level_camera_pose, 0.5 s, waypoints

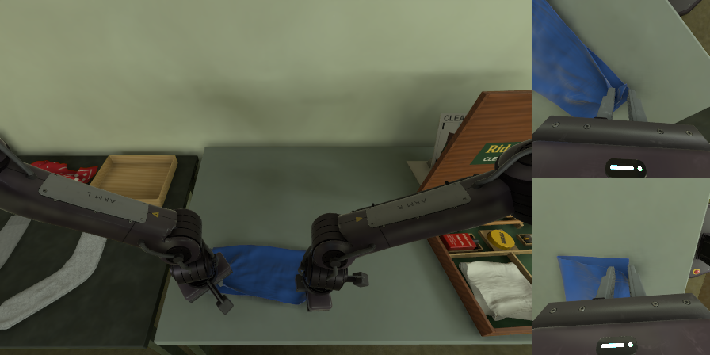R 113 665 239, 1 99 17, 4 17 -99, 20. L -134 663 252, 3 99 17, -80 12 -59, 20. Base. Head 0 46. Camera 689, 0 72 69, 100 0 0
R528666310501599517504517401020 L466666313503599517420512441020 B500500500 E500500

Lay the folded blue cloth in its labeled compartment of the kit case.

R527649309500600509511509401060 L465650308501600508420505440020 E499500
